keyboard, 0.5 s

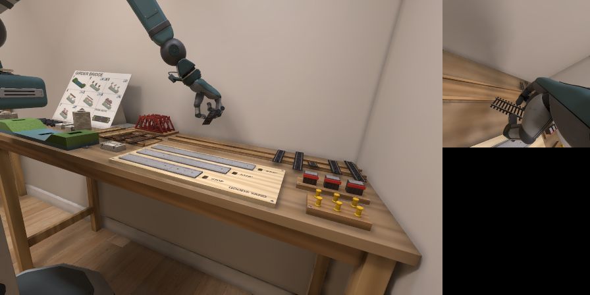R -31 102 701, 11 99 -8, 91 -7 41, 14, tips 17 26 107, 17 66 108, 7 44 66. Base. Camera 226, 2 27 96, 100 -8 0

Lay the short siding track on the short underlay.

> w1 x14 B -97 -7 8.4
